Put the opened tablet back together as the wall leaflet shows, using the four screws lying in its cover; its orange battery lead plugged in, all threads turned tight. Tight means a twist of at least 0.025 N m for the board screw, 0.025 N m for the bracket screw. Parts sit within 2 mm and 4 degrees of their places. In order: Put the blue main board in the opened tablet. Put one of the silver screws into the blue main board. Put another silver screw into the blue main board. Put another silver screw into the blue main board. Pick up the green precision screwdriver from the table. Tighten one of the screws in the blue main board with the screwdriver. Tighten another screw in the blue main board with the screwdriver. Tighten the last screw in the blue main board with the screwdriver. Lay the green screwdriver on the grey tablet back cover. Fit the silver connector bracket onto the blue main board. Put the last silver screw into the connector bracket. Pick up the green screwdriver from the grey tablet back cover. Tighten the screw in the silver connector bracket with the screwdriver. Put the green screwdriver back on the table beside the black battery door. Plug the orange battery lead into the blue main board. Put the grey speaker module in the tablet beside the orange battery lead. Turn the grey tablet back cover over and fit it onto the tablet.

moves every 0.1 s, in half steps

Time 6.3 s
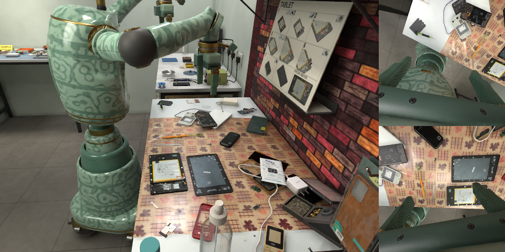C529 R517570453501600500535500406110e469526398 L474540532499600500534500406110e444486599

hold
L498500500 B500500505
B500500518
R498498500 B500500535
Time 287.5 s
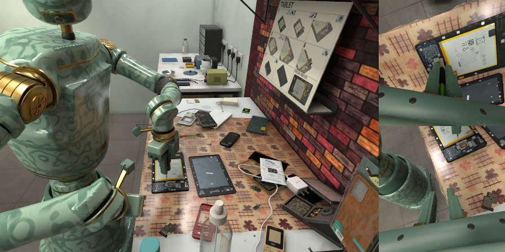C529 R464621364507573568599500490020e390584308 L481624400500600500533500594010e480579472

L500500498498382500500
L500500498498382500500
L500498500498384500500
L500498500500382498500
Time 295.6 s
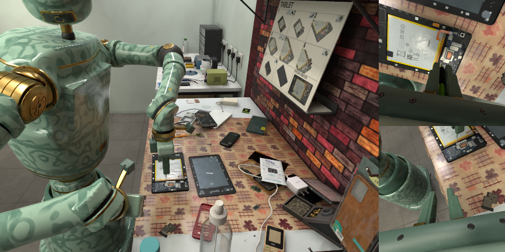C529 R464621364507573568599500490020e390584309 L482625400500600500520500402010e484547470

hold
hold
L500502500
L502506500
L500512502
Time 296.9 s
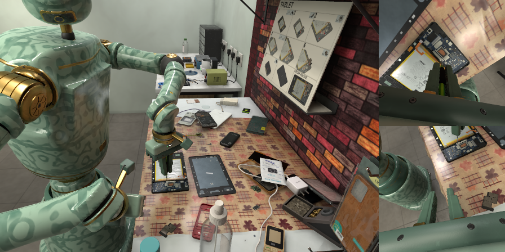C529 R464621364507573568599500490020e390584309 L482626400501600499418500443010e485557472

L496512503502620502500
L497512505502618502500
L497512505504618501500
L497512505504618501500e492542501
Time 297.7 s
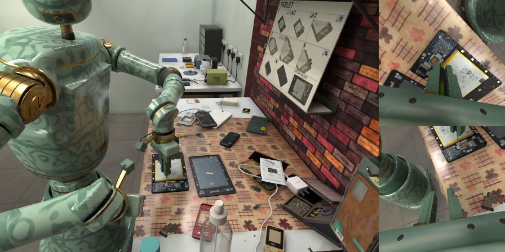C529 R464621364507573568599500490020e390584308 L481626400500600500455500589010e483570473

L499512504502618500500
L499512504502618500500
L499512504504618501500
L499512504504618501500
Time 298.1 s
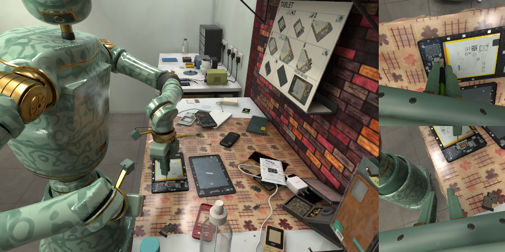C529 R464621364507573568599500490020e390584309 L481625400500600499537500593010e482575473

L499512504502618502500
L499512504502618502500e484538499
L499512504502620502500e483538497
L499512504504620501500e483534497
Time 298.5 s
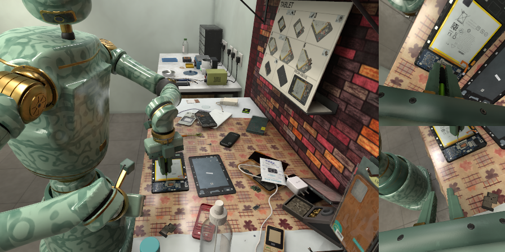C529 R464621364507573568599500490020e390584309 L481625400501600499594500534010e479581473

L499512504502610502500
L498512502502572502500
hold
hold
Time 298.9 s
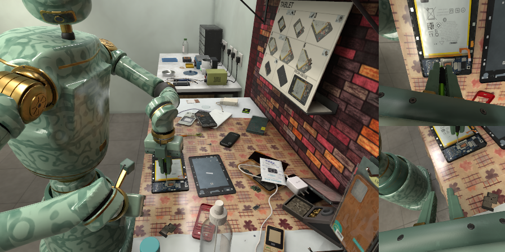C529 R464621364507573568599500490020e390584309 L482625400501600499598499482010e478584472

hold
L498502502
L498494502502494502500
L498494502500458502500
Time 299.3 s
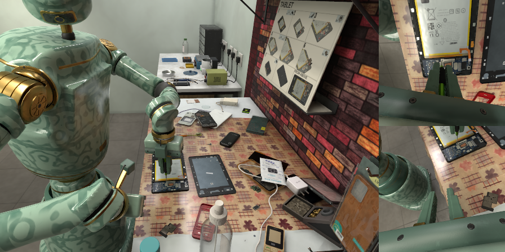C529 R464621364507573568599500490020e390584309 L482625401500600500599500483010e478583472

L498494500498418500500
L498498500498396498500
L500498500500392500500
L500498500498392500500e508480501
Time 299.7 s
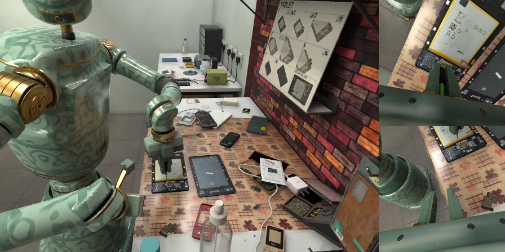C529 R464621364507573568599500490020e390584308 L481625401500600500587500549010e481578473

L498498500498392500500
L498500500498392498500
L500500498500392500500
L500498498500394500500
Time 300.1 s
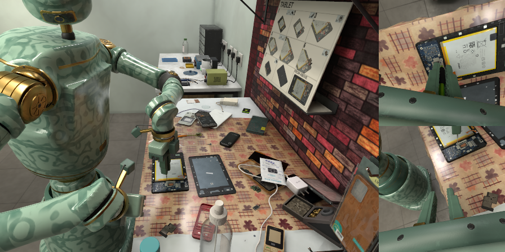C529 R464621364507573568599500490020e390584309 L481625400500600500527500596010e482573473

L500498500498394500500
L498498500498392498500
L500498500498390500500
L500498498500392500500
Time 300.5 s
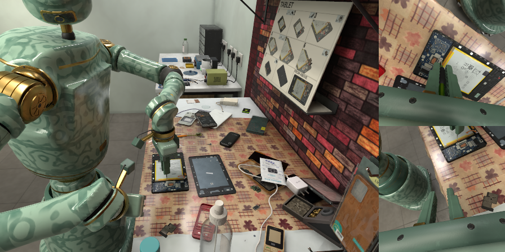C529 R464621364507573568599500490020e390584309 L481625400500600500451500587010e484567473

L502500500500392500500
L500500500498394500500e504480499
L500498500498394500500
L500498502498392500500
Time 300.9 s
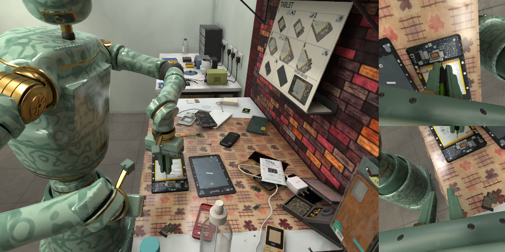C529 R464621364507573568599500490020e390584308 L482625400500600500404500528010e485562473

L500498500500392500500
L500498500500392500500
L500498500498392498500
L500498502498392498500
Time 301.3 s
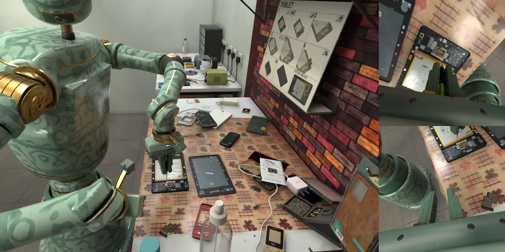C529 R464621364507573568599500490020e390584308 L482625400500600500412500452010e485555472

L500498502498400500500
L500498500498436500500
L498500500500476500500
hold
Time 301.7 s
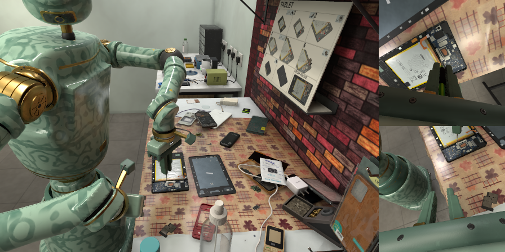C529 R464621364507573568599500490020e390584308 L482625400500600500445500417010e485551471

hold
L500502498
L500504498
L498510498
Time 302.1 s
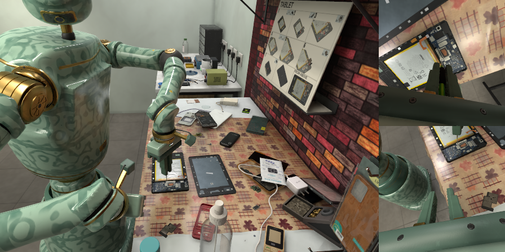C529 R464621364507573568599500490020e390584308 L482626400500600500445500417010e485552471

L498514500500508500500
L498512502500544500500
L498512502500586502500
L498512502502608502500
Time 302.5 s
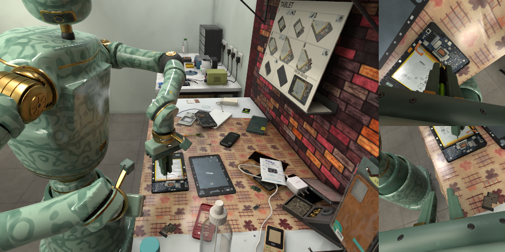C529 R464621364507573568599500490020e390584309 L482626400500600500416500445010e485555471

L498512500502612502500
L496512503502612502500
L496512503502612502500
L496512503502614502500
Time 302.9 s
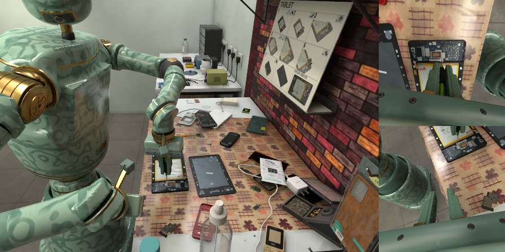C529 R464621364507573568599500490020e390584309 L482626400501600500402501522010e485561472

L498512502502614502500
L498512502502614502500
L498512502502614502500
L498512502502614502500
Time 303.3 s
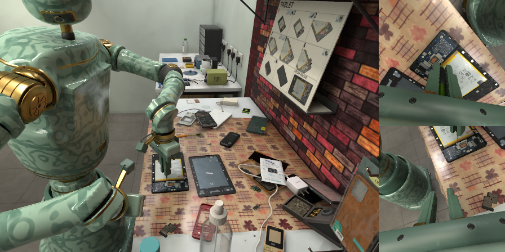C529 R464621364507573568599500490020e390584309 L481626400500600500449500586010e484566473

L498512502502612502500
L499512504502614502500
L499512504500612502500
L499512504500612502500e490540504
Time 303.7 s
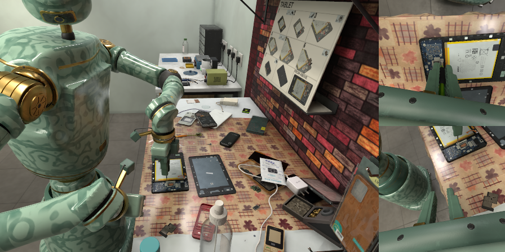C529 R464621364507573568599500490020e390584308 L481626400500600499527501596010e483572473

L498512502502612502500e488540500
L498512502502614502500
L498512502502612502500
L498512502502614502500
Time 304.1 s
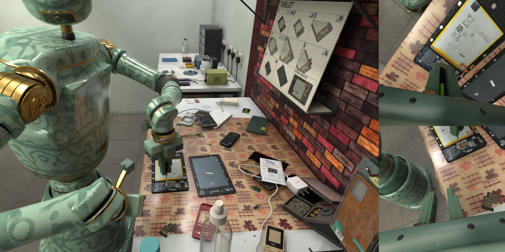C529 R464621364507573568599500490020e390584308 L481625400501600500588499547010e481577473

L498512502502614502500
L498512502502612502500
L501514504502606502500
L501514504502568502500
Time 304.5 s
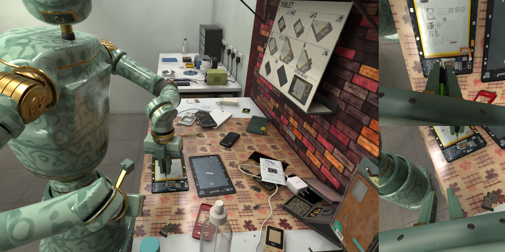C529 R464621364507573568599500490020e390584308 L481626400501600500596499473010e479581472

L500512502500528502500
L500512502
hold
L500510502
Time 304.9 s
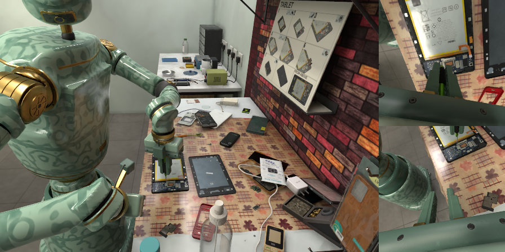C529 R464621364507573568599500490020e390584308 L481626400500600499595500468010e479582472

L500502502
L498494502502492500500
L498492502500454500500
L498494500498414500500e507482503
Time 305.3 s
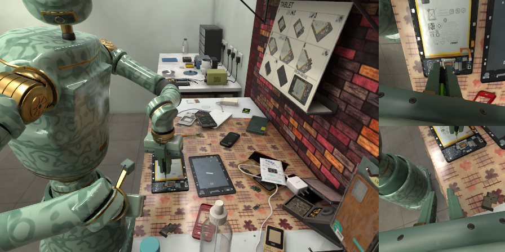C529 R464621364507573568599500490020e390584308 L481625400500600500599500490010e480581472

L500498500498394500500
L500498500500388498500
L500498500500390498500
L498498500498390500500
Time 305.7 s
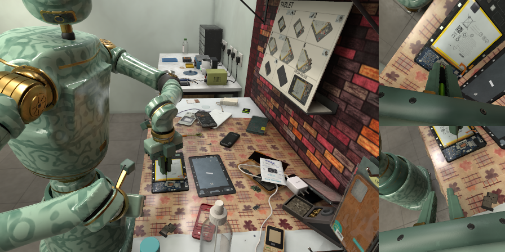C529 R464621364507573568599500490020e390584309 L481625400500600500577500564010e482575473

L498500500498388500500
L500500498498388500500e506480499
L500498498498390500500
L500498500500388500500
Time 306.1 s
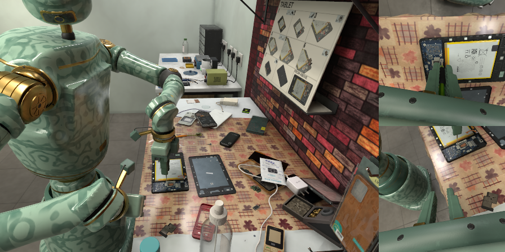C529 R464621364507573568599500490020e390584309 L481625400500600500506500600010e483571473

L500498500500388500500
L500498498498390498500
L500500500498390498500
L500500500500388500500
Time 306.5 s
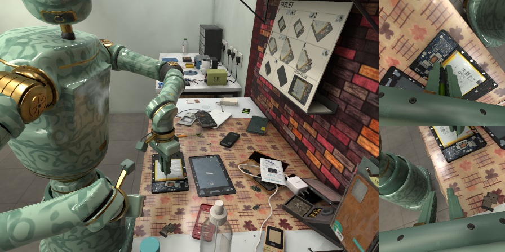C529 R464621364507573568599500490020e390584309 L481625400500600500432501573010e484564473

L500498500500388500500
L500498500498388500500
L500498502498390500500
L500498502498388500500
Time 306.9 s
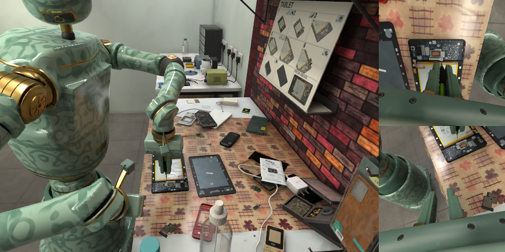C529 R464621364507573568599500490020e390584309 L481625400500600500400500501010e485558472

L500498500498390500500
L500498500498390500500
L500498502500390500500
L500500502500388500500
